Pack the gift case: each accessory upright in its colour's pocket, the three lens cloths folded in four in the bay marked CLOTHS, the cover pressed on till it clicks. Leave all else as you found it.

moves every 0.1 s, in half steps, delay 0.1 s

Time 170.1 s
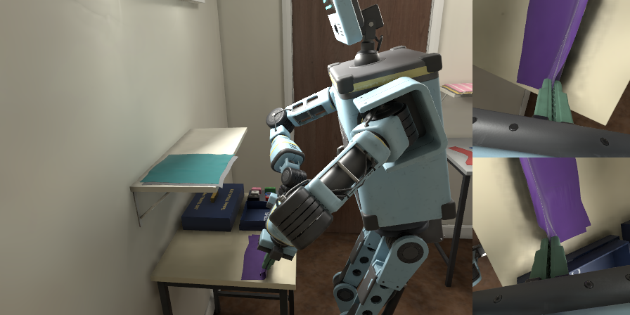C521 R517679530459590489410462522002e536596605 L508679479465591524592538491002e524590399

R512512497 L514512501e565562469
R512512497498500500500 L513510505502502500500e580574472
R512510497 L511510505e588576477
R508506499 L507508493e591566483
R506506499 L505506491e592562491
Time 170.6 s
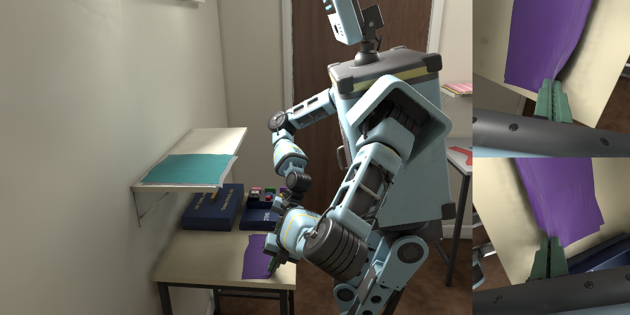C521 R520682530458590489410462523002e537598605 L511682479466591525592537491002e545608393

R506506499 L503506494e587558501
L501504494e559538504
L500500496498498502500
hold
L498500500
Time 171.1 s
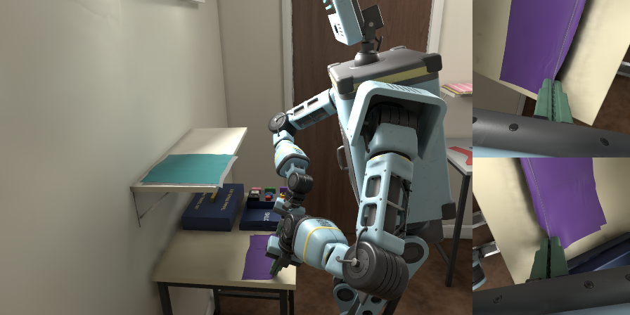C521 R521683530458590489410462522002e537599605 L512683478465590525592538491002e557617393

hold
hold
R500500500500500500512 L500500500500500500512
hold
hold
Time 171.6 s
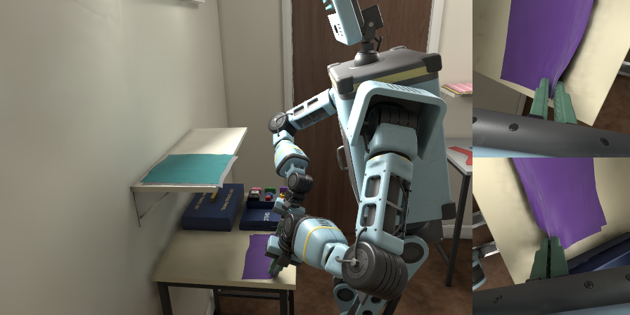C521 R521683530459590489410462522009e537599605 L512683478465590524592538491014e557617393

R502500500 Le508502501
L502498500
hold
R502500500
hold
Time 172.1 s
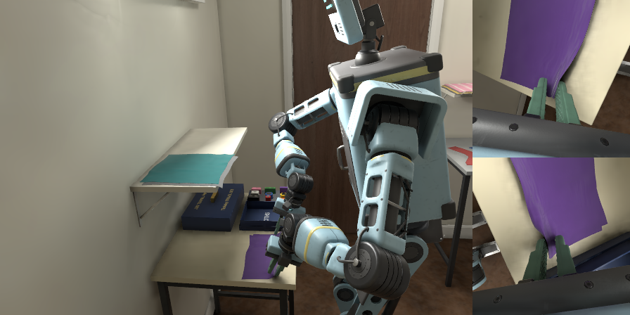C521 R521683530459590489410462522014e538599604 L512683478465590524592538491014e558617394

R500498500 L500498500
R502496500 L502496500
R504492500 L504492500
R504486500500500498500 L506486499500500498500
R506480499 L508480499500500496500
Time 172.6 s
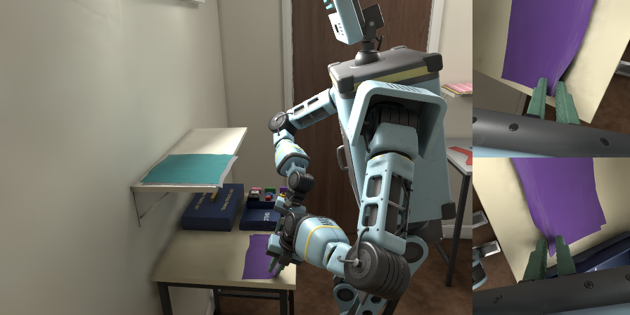C521 R522681530459590489410462522014e538598605 L513682478465590524592538491014e558617393

R510472497500498496500e488480503 L510472497499502494500
R510466499499498492500 L510466497499502494500
R506462499499498490500 L504462500499502492500
R500464500499498488500 L500464502497502488500
R496472498497498488500 L498472500497502488500
